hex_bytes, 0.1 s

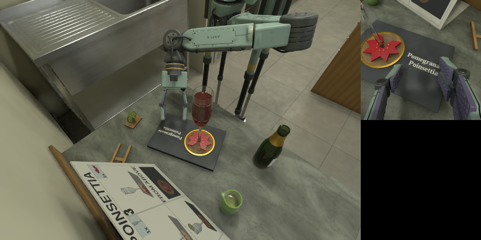R -43 508 409, -6 69 -72, -100 -6 2, 60. Base. Camera 1434, -3 80 60, 100 4 0

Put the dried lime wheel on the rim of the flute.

7E28DA7BC7827B58BE8D3800800800
